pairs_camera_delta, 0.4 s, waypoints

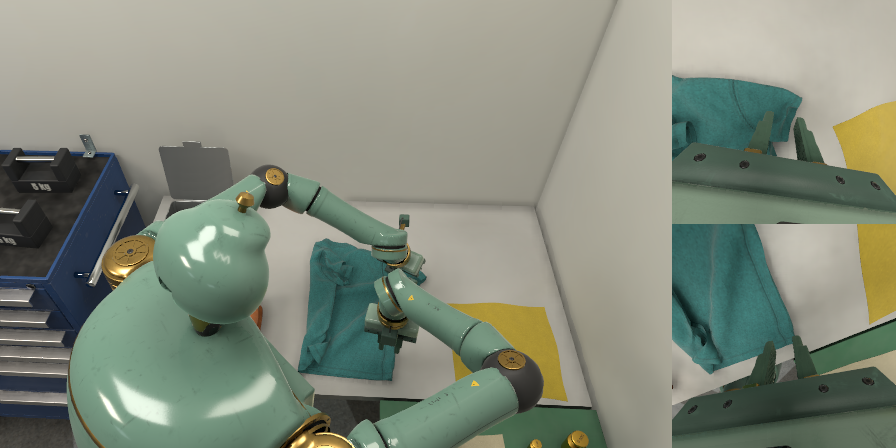R 121 273 1160, 1 67 74, 96 19 -19, 25. L 182 113 1322, 31 33 89, 83 35 -42, 30. Base. Camera 1131, -1 -68 -74

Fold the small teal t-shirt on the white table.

R: position x=+3 y=+17 z=+33 rotation rx=+1.7 ry=-1.8 rz=-2.2 | L: position x=+0 y=+39 z=+8 rotation rx=+1.2 ry=-1.2 rz=+3.4 grip=-3 | base forward=+0 left=+0 turn_left=+0.0
